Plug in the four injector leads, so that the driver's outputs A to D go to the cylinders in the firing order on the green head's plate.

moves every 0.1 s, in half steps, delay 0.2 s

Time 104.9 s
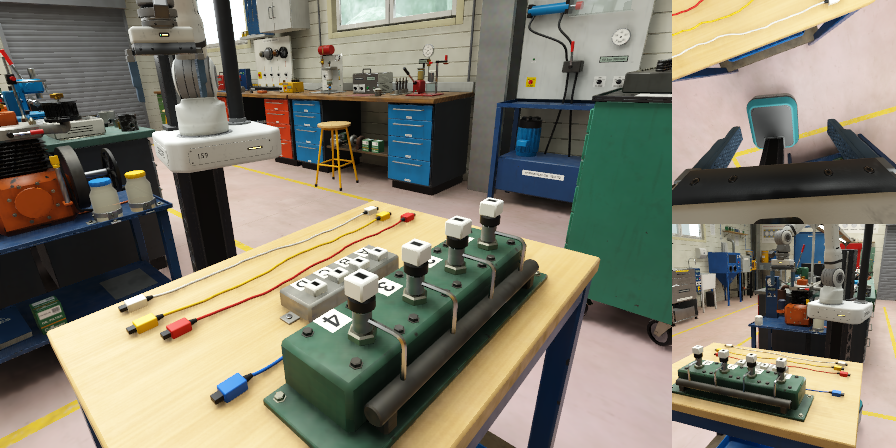C522 R418513460500600501414500448110e402405538

hold
B503500502
B510500508
B519500516
B529501527
R504502498 B537501536
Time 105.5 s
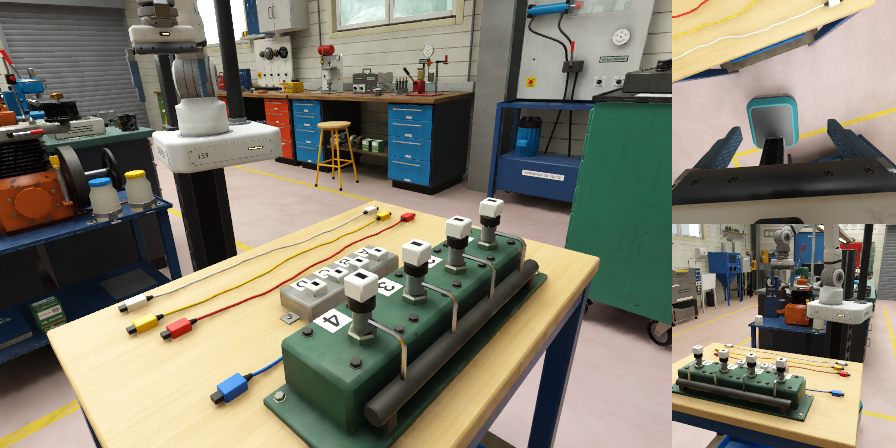C522 R421513457500600500415501448110e405405535

B544502545
R502500499 B548502550
B550503553
B548503553
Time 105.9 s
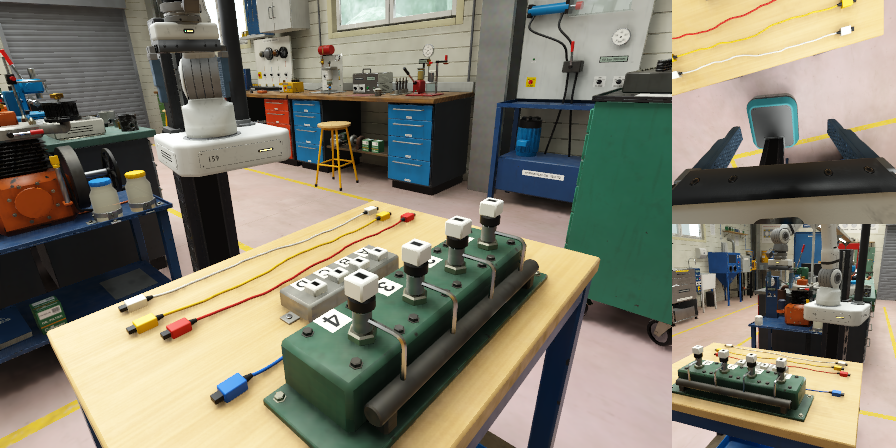C522 R439513446500600501419500441110e417405522

B545504551
B540505544
B533505535
B524506523
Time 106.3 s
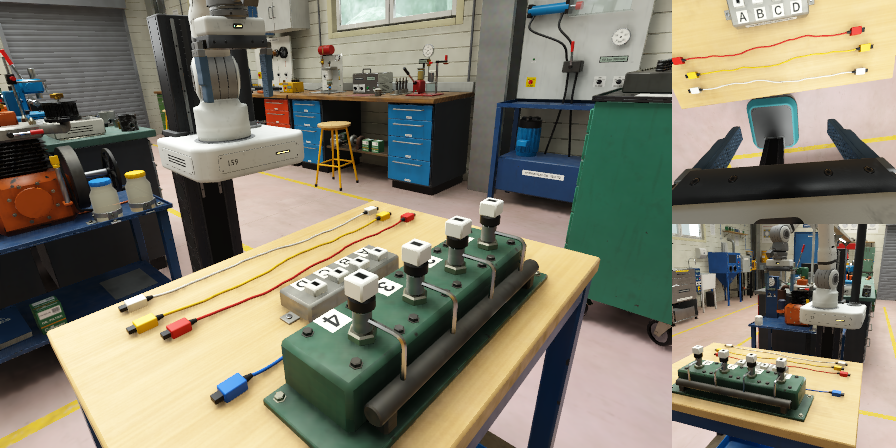C522 R463513436500600501427500432110e431405508

B513507508
R496498502
hold
hold
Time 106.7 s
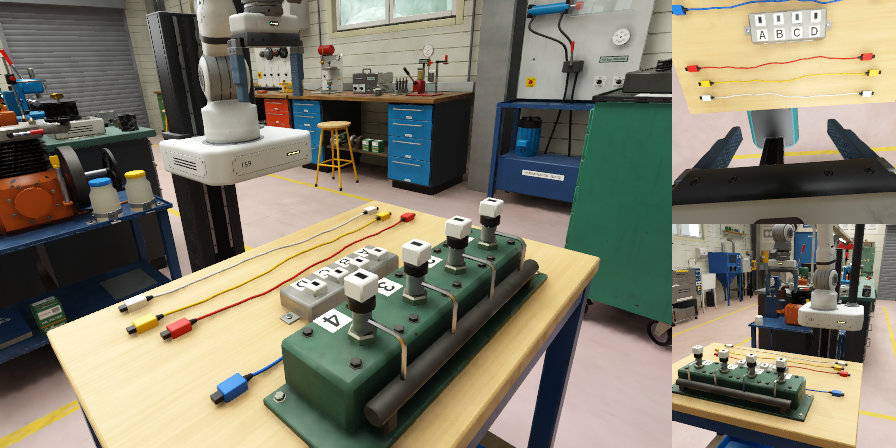C522 R472513433500600501431500428110e437405504

hold
hold
R496504495500492504460 B500500500
R492508491499486509460
R490514482500478515460
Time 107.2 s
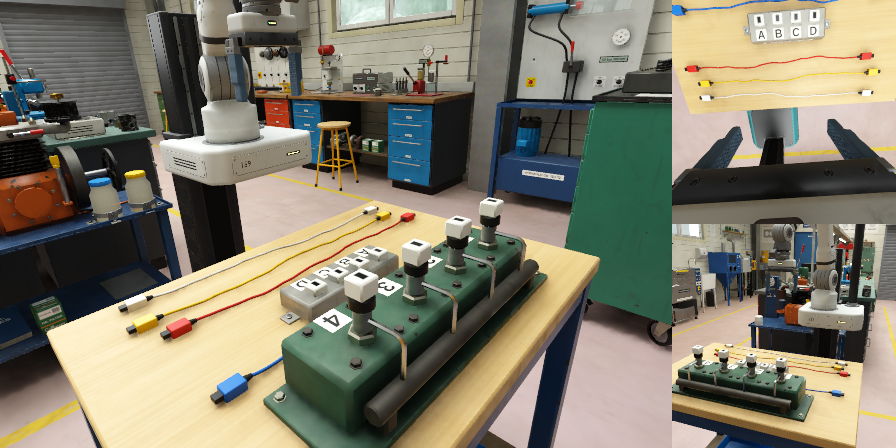C522 R472513433500600501431500428110e437405503

R486520478501472517460
R484526472500468520460
R480530467500468522460
R477534462500468522500
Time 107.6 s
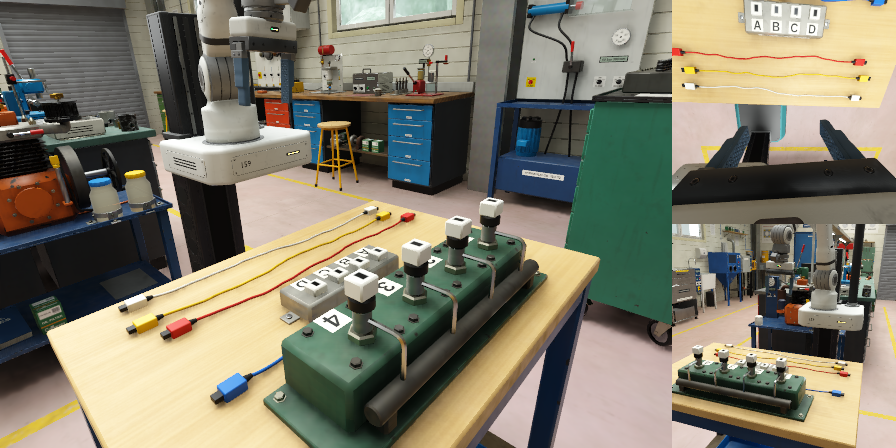C522 R469517429489599500444494417081e441407497

R477538456500468522500
R474542450498468520500
R474546448498468520500
R471550447498468520500
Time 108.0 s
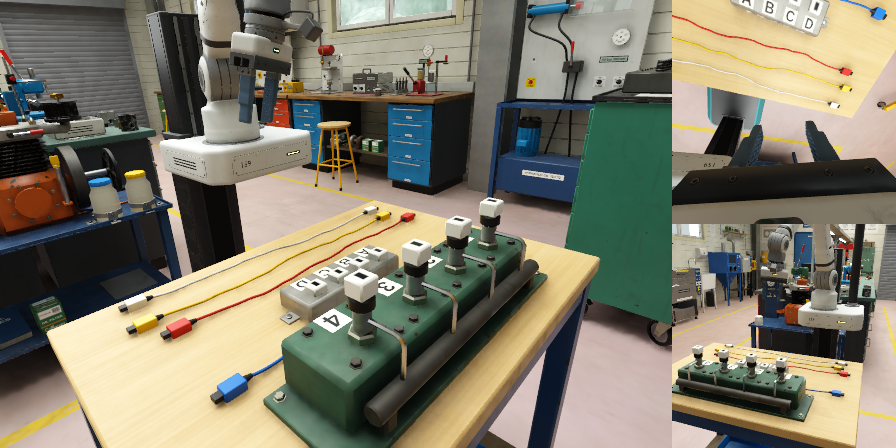C522 R465524421475597496466487407046e446410487

R471552443500468522500
R471554441500468522500
R471554441498468520500
R471556441498468520500
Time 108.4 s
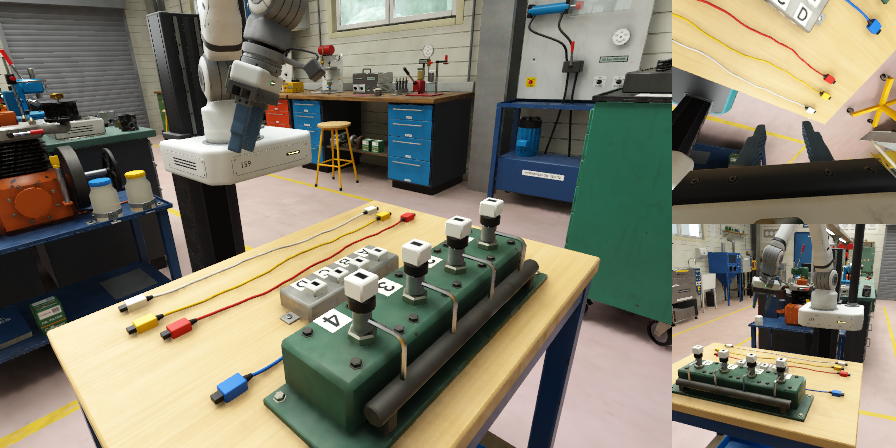C522 R459535409463592489491484402046e451417475

R471556441498466520500
R472558438500466522500
R470558439499468522500
R471556443498468520500
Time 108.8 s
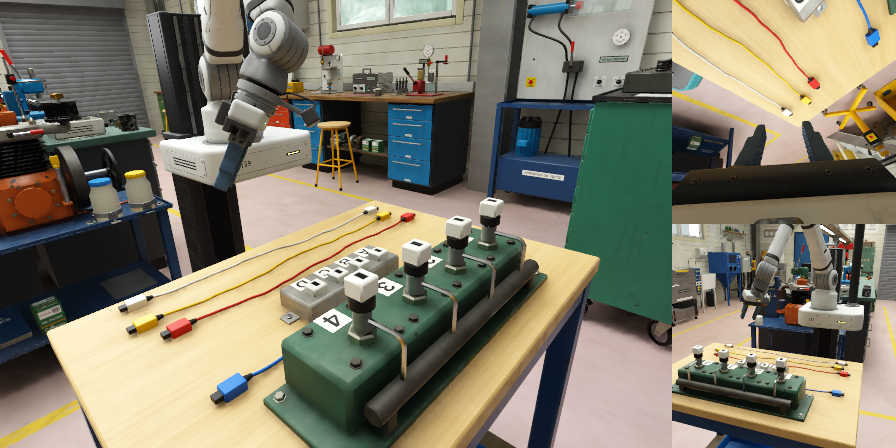C522 R453547397454586478517484403046e455425462

R474556444498468520500
R475554446500468520500
R477554447500468520500
R480550452498466520500
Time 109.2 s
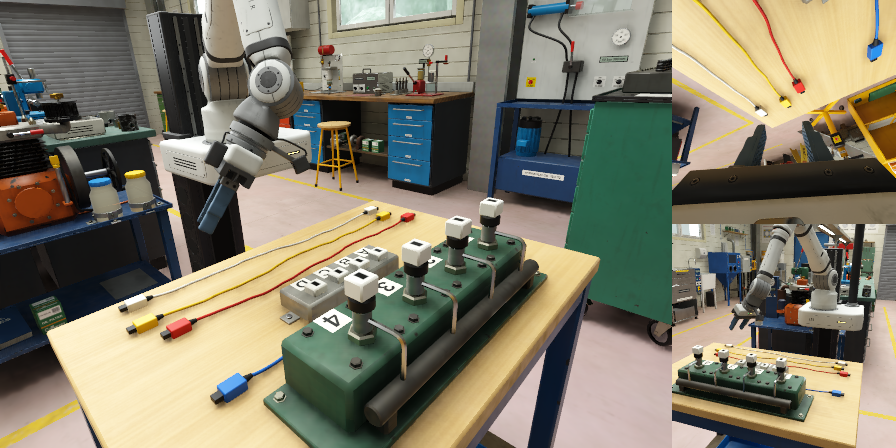C522 R447559385447578467541489409046e457436451

R480548458498466520500
R481548460500470520500
R483548464499474518500
R486544473498484512500
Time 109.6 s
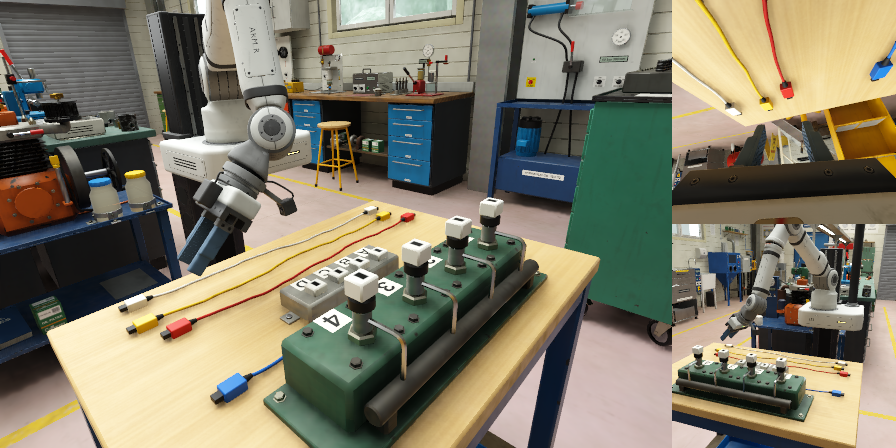C522 R443569375446571454562496422046e458447442

R490536482
R494520492
hold
hold
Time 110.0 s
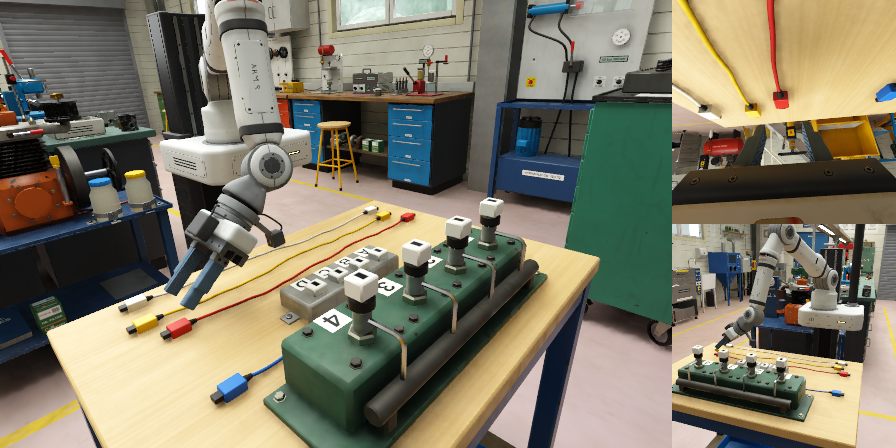C522 R440578370446567449569500428046e458454437

hold
R500500500
R497506499500498500500
R494518496
R491528495500498500488
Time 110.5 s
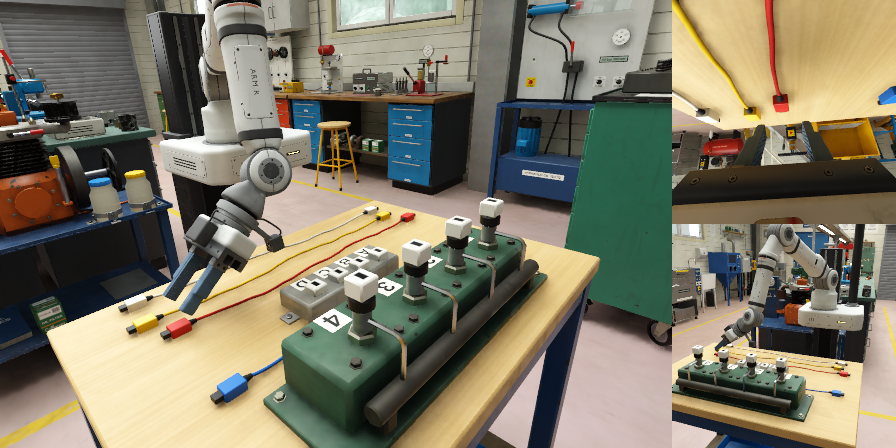C522 R440578370446567448569500428046e458454437

R493532494
R497532497
R497530499
R497522499
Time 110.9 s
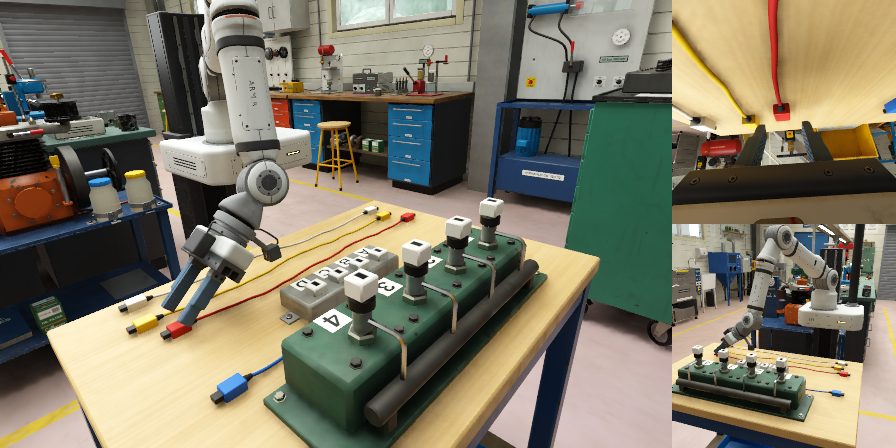C522 R438584369447567448570500429036e458459434

hold
R500502500
R500500500500498500466
hold
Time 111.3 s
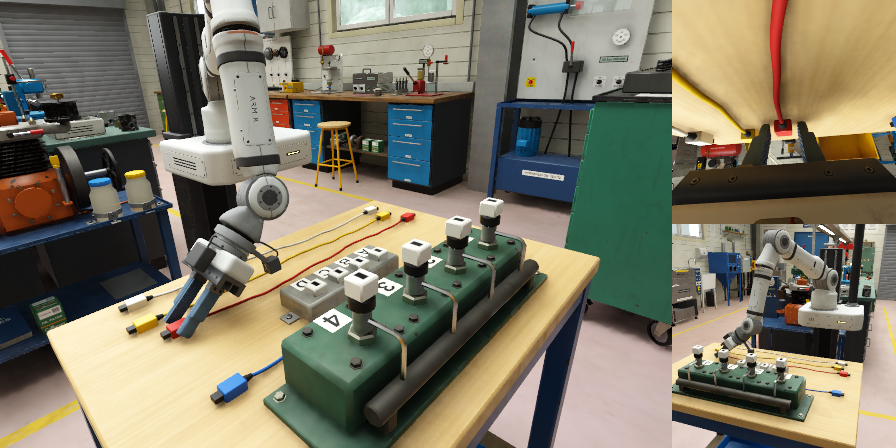C522 R438588369447567448570500429034e458462433

hold
hold
hold
hold
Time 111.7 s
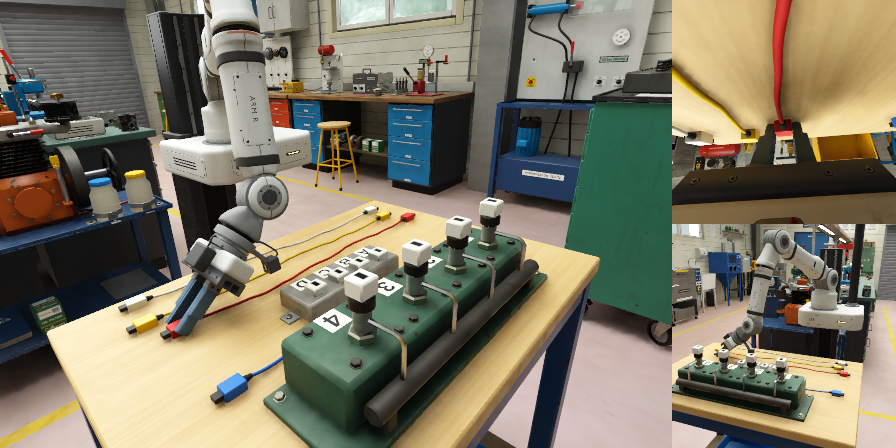C522 R438588369447567447571500429020e458462433

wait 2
R500474500501500497500
R500448500503500497500
R504420500509502490500
R511412506517502484500
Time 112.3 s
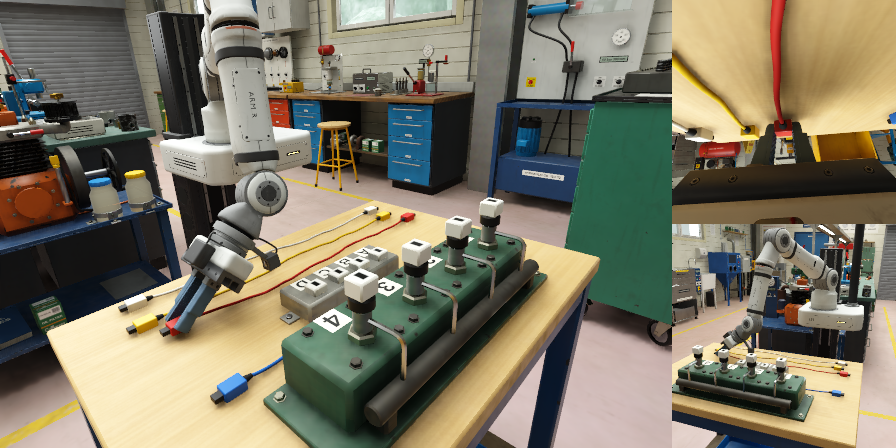C522 R438583369448568448571500429020e457457435

R521414508525500476500
R529424516528500473500
R538436519527500471500
R546444522527500471500
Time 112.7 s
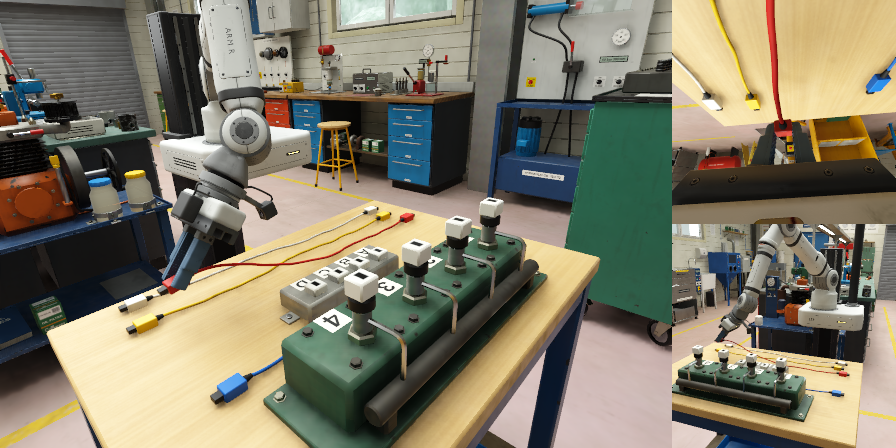C522 R442566371459582460570500429020e451440445

R554454525530500472500
R557462528530500472500
R565470531529500470500
R569478534529500470500
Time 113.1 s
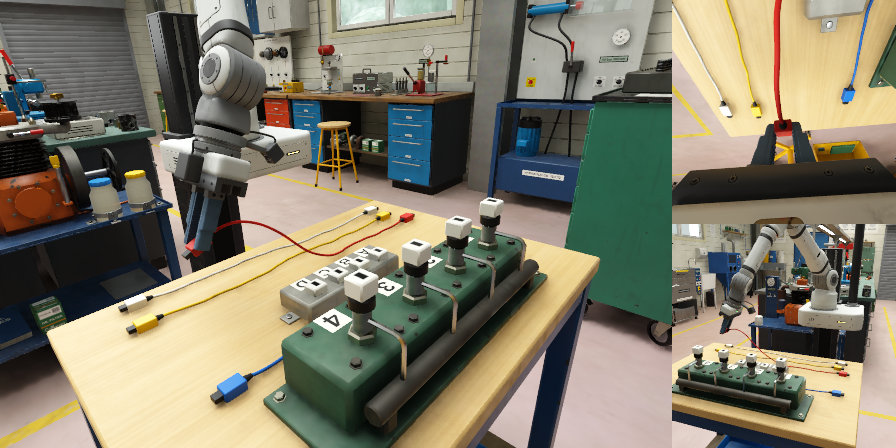C522 R453556375476594477570500429020e449433451

R572484537529500470500
R575490538529500470500
R577496539529500470500
R578502541531498472500
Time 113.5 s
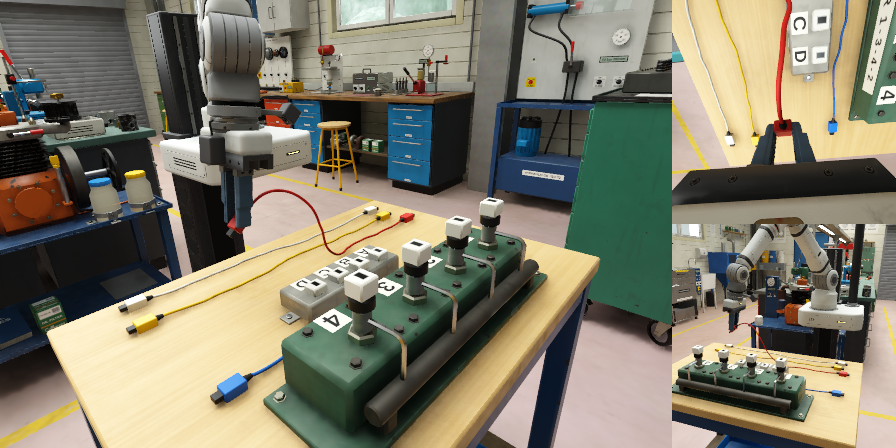C522 R467552382496600495570499429020e449431453

R578508541531498472500
R578512541529500470500
R576516542529500470500
R574518540530500472500
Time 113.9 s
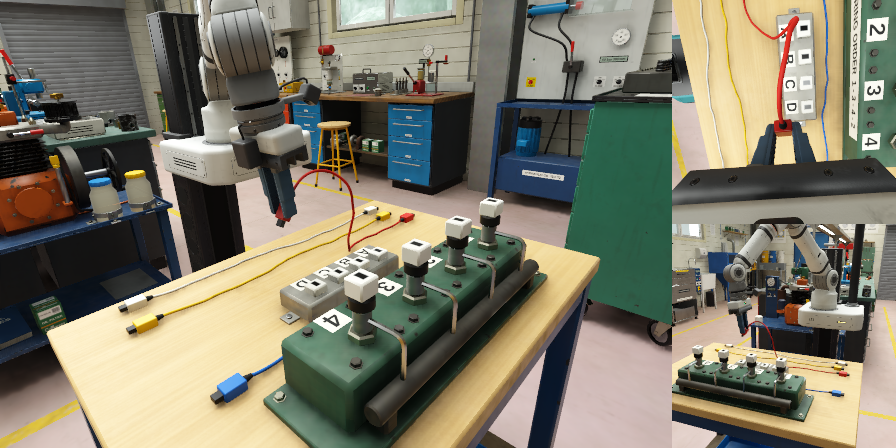C522 R484552390516597516570499429020e451435450

R572520537530500472500
R570522538529500470500
R568526537529500470500
R568532537528500473500
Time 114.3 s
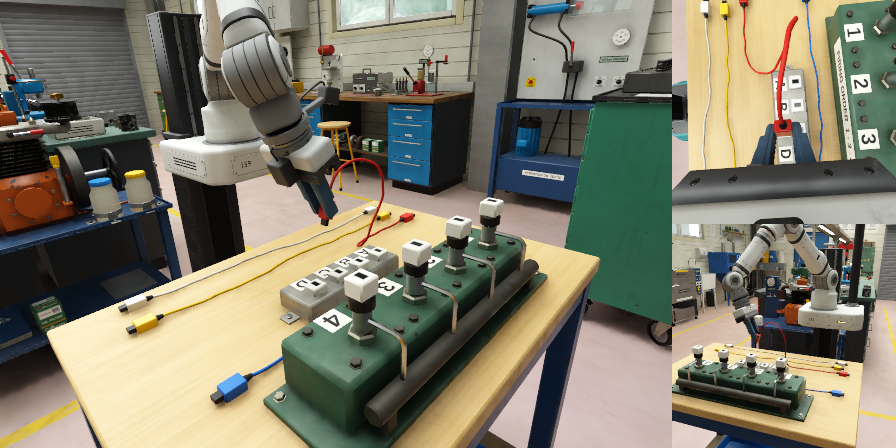C522 R499556398535587534570500429020e455443444

R568542532522500480500
R563550530512500488500
R544548523
R525540513501500497500
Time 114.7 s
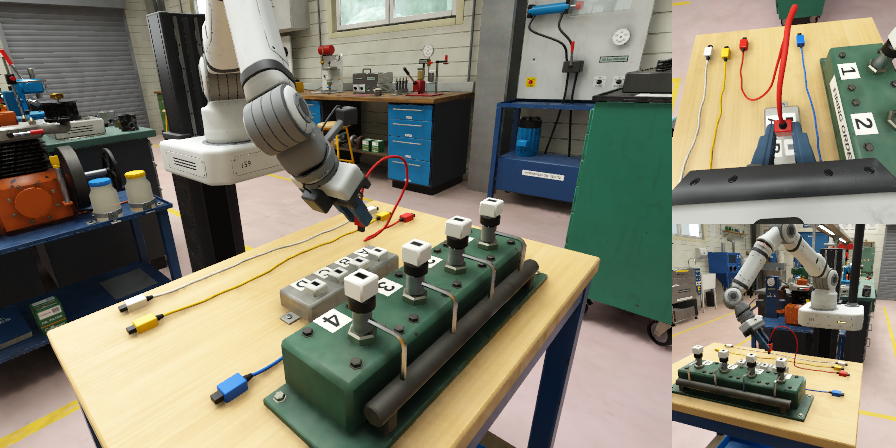C522 R512564405547575547570500429020e460453438

R509522505
R503508501
hold
R498500501
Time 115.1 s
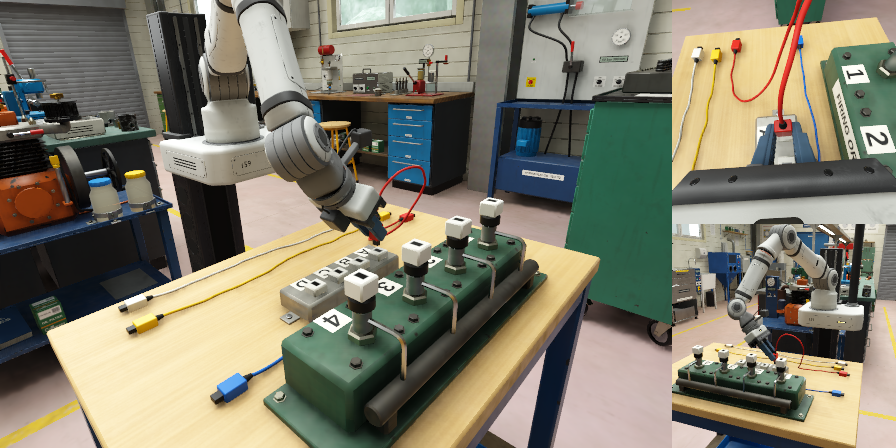C522 R516570406548574547570500429020e463457437

hold
hold
hold
hold
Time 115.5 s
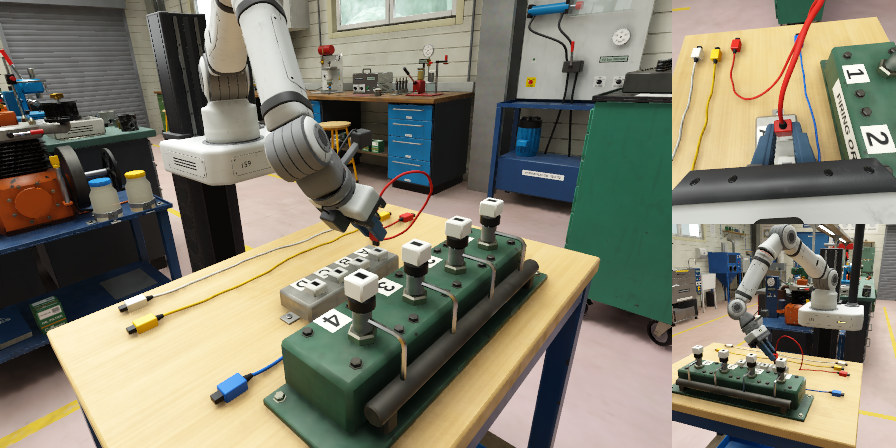C522 R515570406548574547570500429020e463457437

hold
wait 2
R503500503
R504502505
R504506505
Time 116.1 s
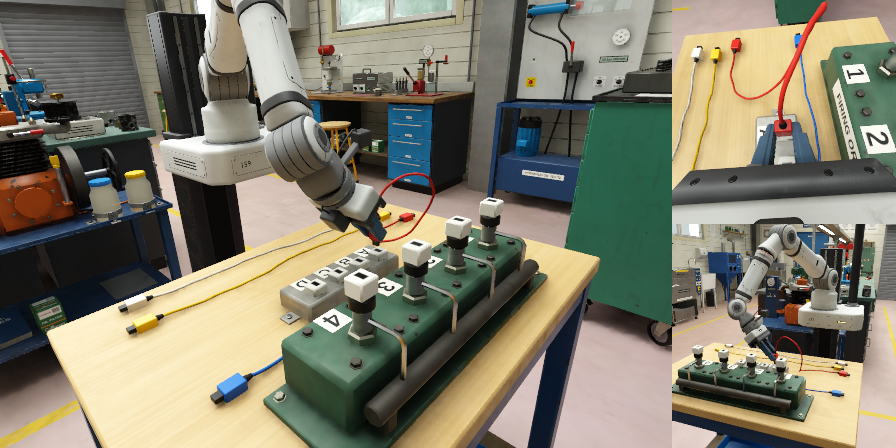C522 R516570406548574547570500429020e463457437

R503510503
R503512501
R501512502
R498516501
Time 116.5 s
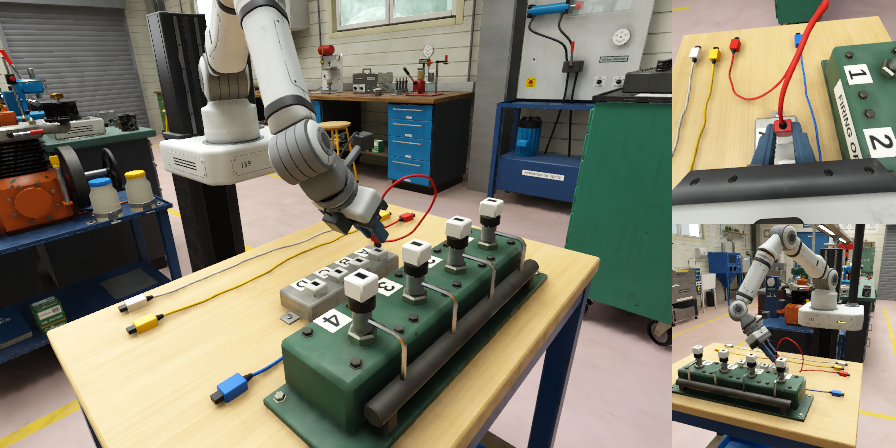C522 R517572407548574547570500429020e464458437

R498518501
R500514500
hold
hold
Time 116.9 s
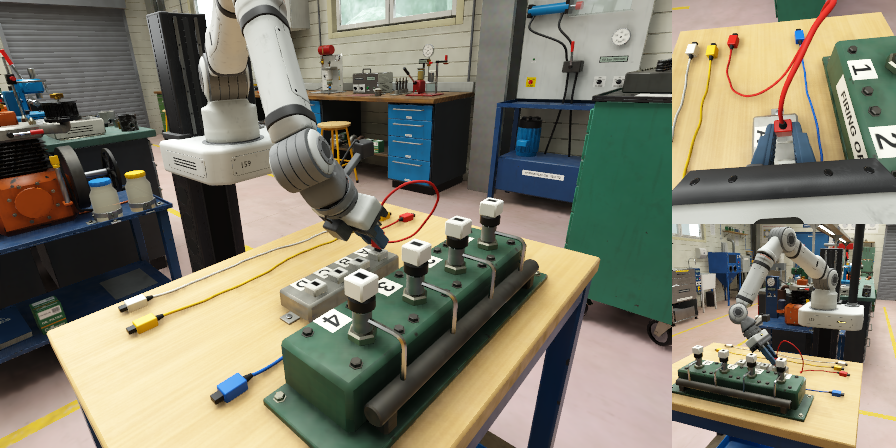C522 R516574407548574547570500429020e464460436

hold
hold
R500512500
R500518500
R500522500
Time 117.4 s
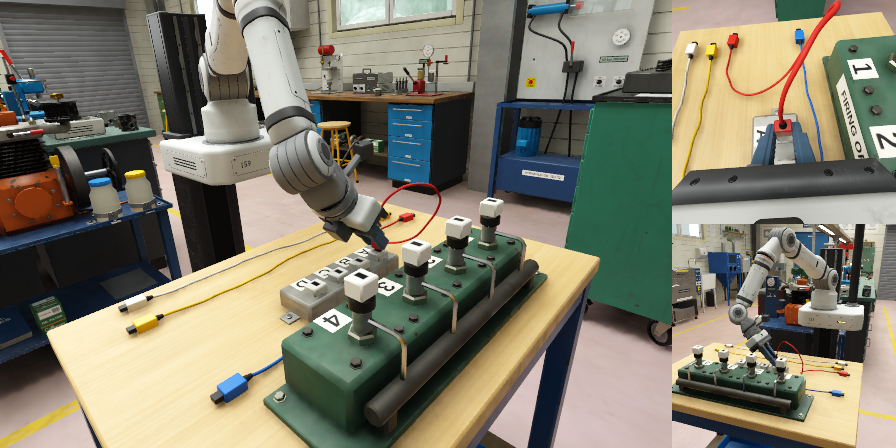C522 R516574407548574547570500429020e464460436

R500524500
hold
hold
hold
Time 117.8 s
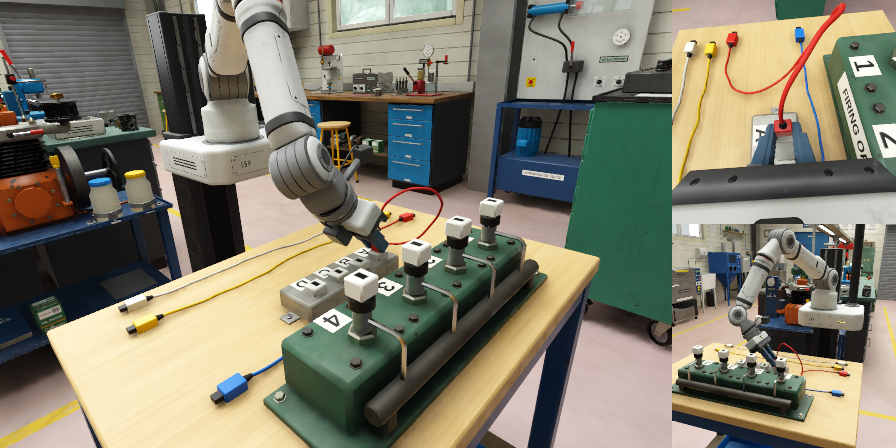C522 R516576407548573548570500429020e464462435

R500508500
R500498500
hold
R500496500
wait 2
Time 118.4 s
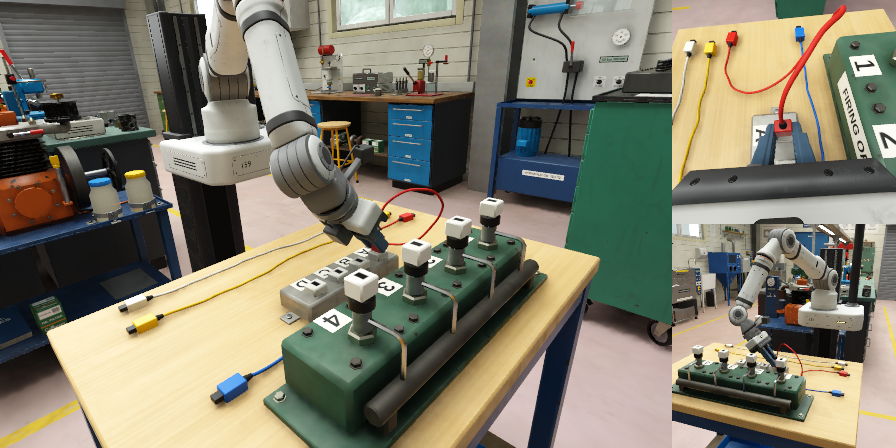C522 R516576407548574547570500429020e464461436

R500496500500500500518
hold
hold
hold
hold
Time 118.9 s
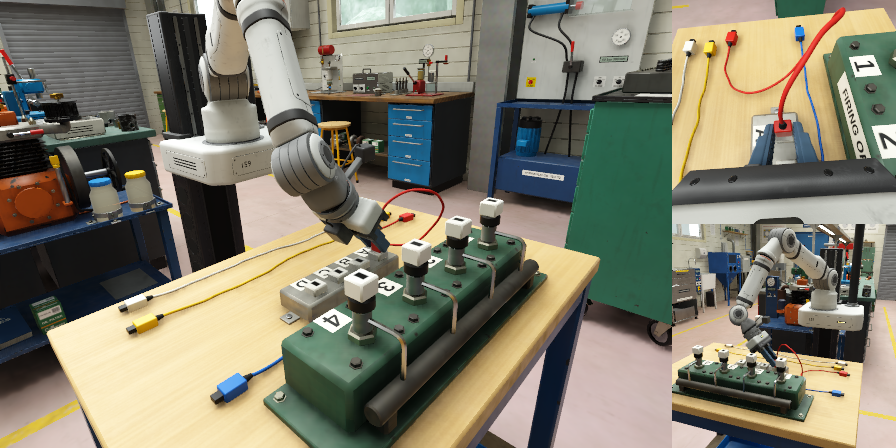C522 R517575407547575547570500429032e464460436

hold
R495488498500500500508
R483468490
R466450482495500504500
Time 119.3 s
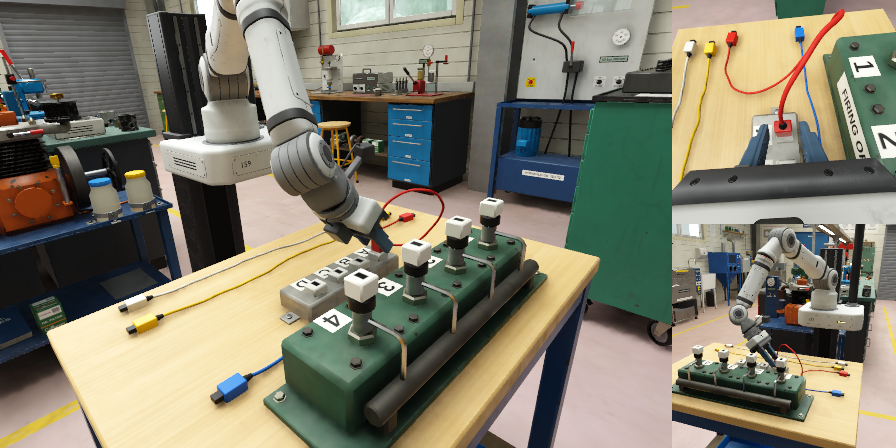C522 R516575407547574547570500429046e464460436

R446448475486500513500
R434456472479500522500
R429470471475500528500
R427484472471500530500
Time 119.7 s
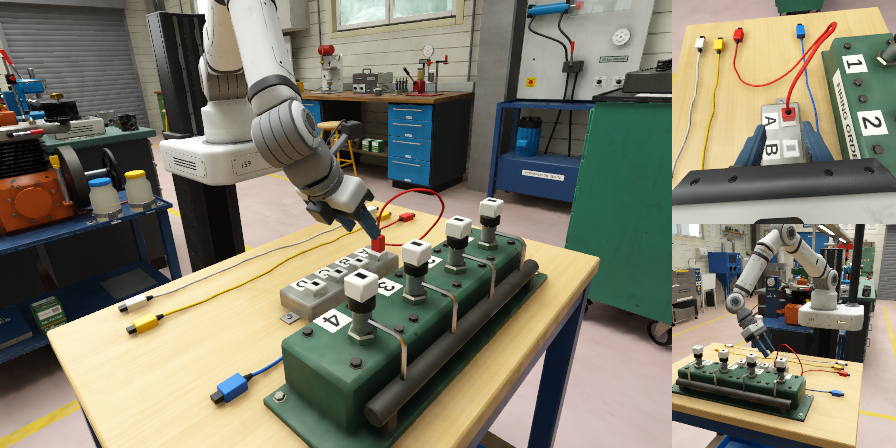C522 R506565402541582540570500429046e459450440

R425490471471500530500
R420494471471500530500
R416498470471500530500
R414504471471500530500
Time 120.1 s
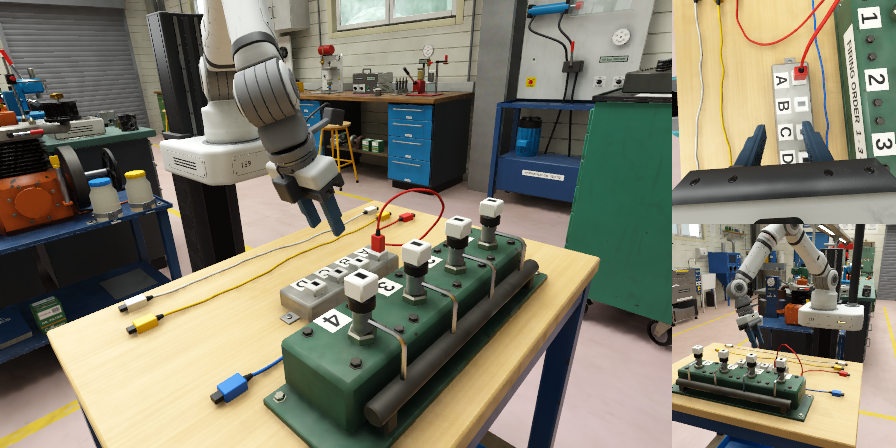C522 R491562396523595522570500429046e455441446

R411508470471500530500
R410512471472500531500
R410514471470500532500
R410516471469500530500
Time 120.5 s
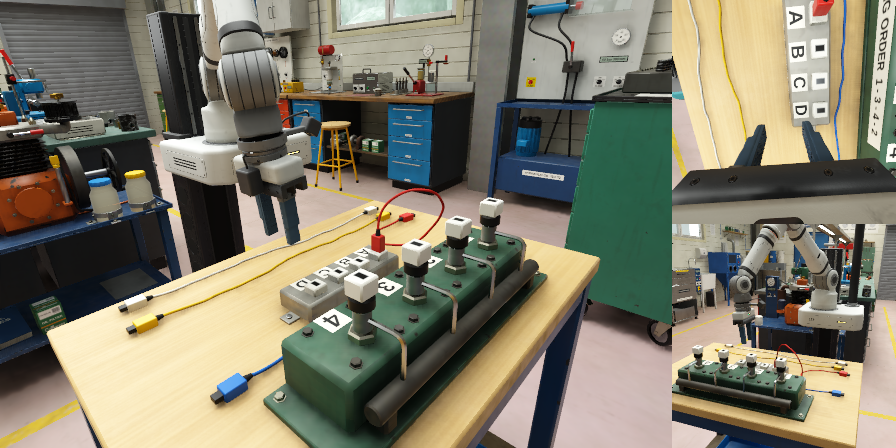C522 R473564390503600503570500429046e451436449

R410518473471500530500
R412520472471502530500
R417522472472502531500
R419524473472500531500
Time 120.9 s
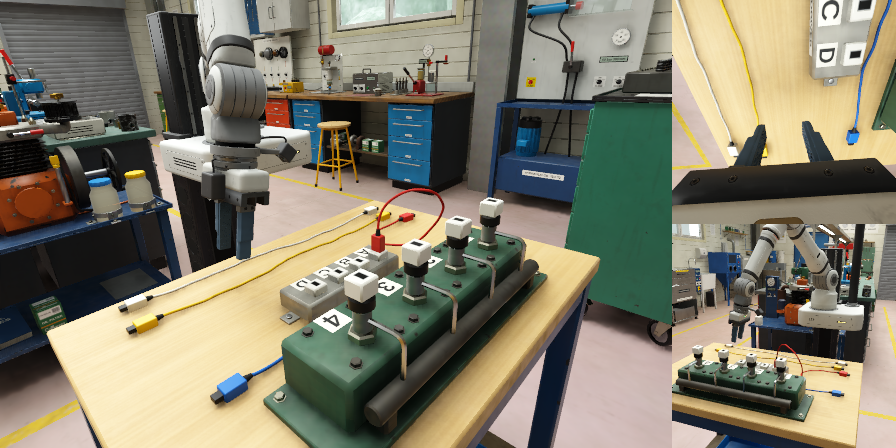C522 R454567384482597482570500429046e449435449

R424526476469500530500
R430526478469500530500
R434526478469500530500
R440528477471500530500
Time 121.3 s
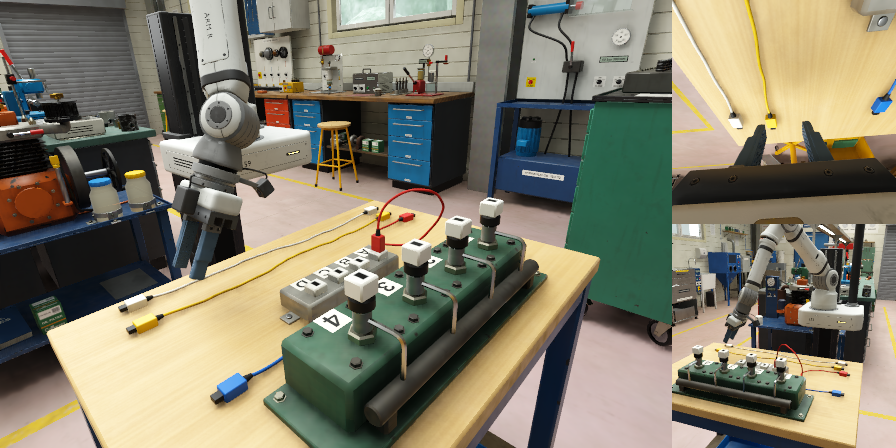C522 R438572379463585464570500429046e449440444

R446532480472500527500
R456532484479500522500
R469534487488500512500
R481526491
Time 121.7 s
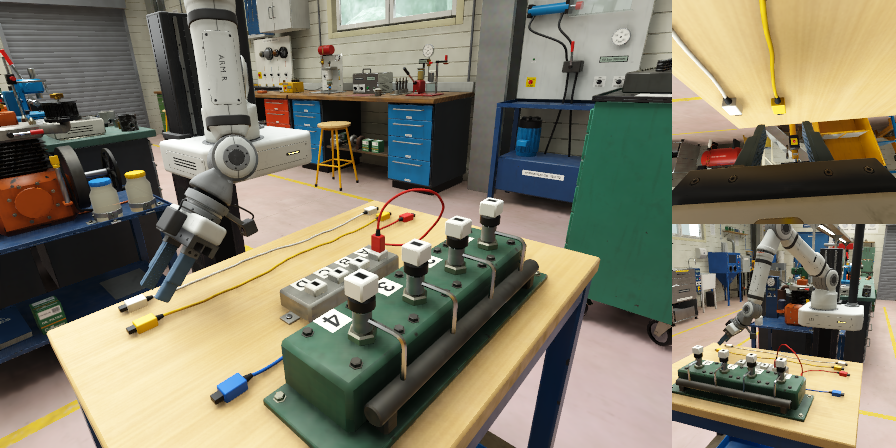C522 R427578375449569449570500429046e449450437

R492514497498500501500
hold
R501500502
hold
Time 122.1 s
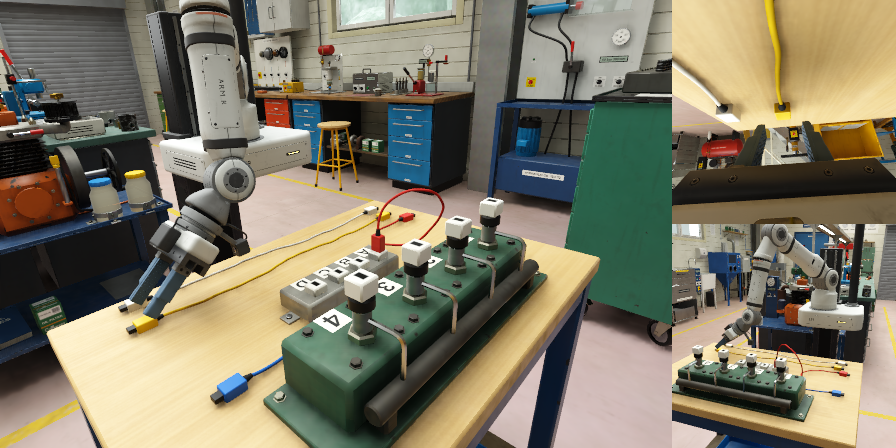C522 R425582374447567448570500429046e449454435

R497508499500500500488
R496518495
R493528494501502502500
R496528495
R497522499
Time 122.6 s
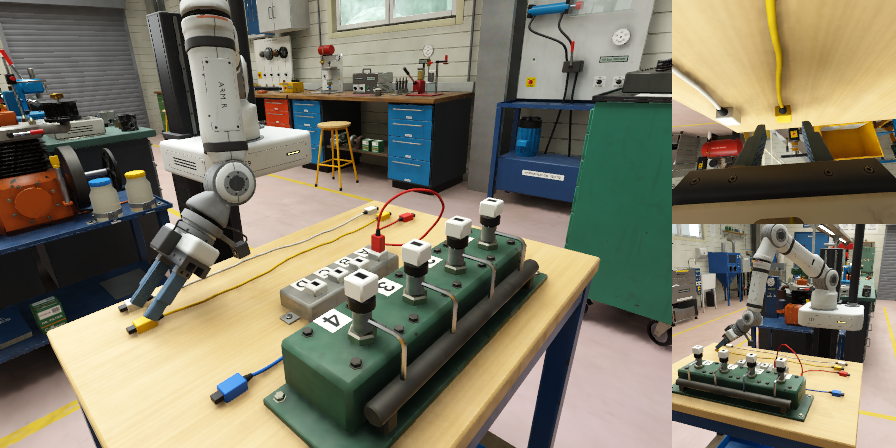C522 R424584373447567448570500429037e448457433

R500510500
hold
R500500500
R500500500500500500466
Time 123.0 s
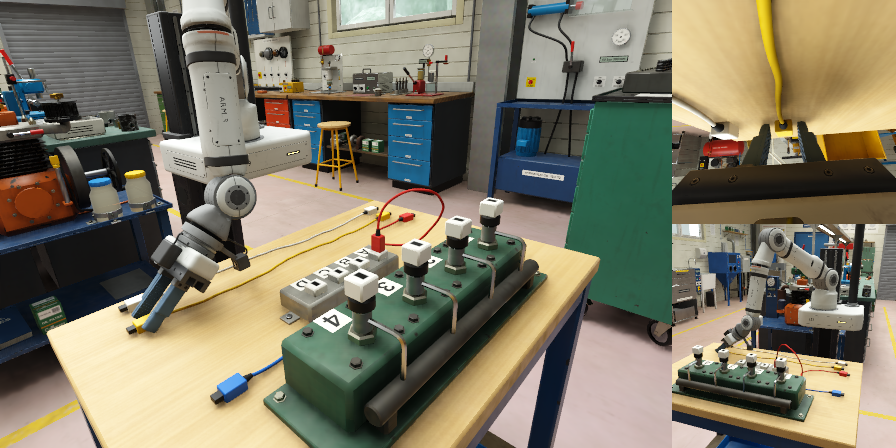C522 R424588373446567448570500428034e449460431

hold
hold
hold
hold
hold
